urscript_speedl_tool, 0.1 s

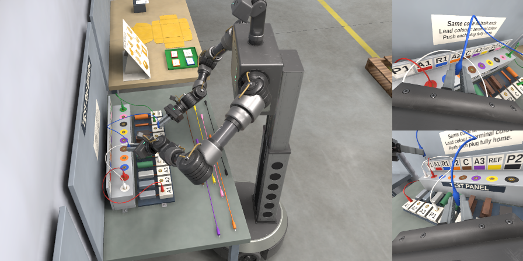R -215 1325 1478, -75 29 -59, -62 0 79, 12. L -331 1249 1227, -81 44 39, 43 0 90, 12. Base. Camera 1494, -1 68 73, 100 2 0

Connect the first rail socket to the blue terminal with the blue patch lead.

speedl(in_tool([-0.147, -0.004, 0.095, -0.22, -0.04, 0.10]), a=5) # right
rq_move(255) # right
speedl(in_tool([-0.139, -0.041, 0.191, 0.36, 0.01, -0.21]), a=5) # left
rq_move(255) # left
set_base([0.000, 0.000, 0.00])
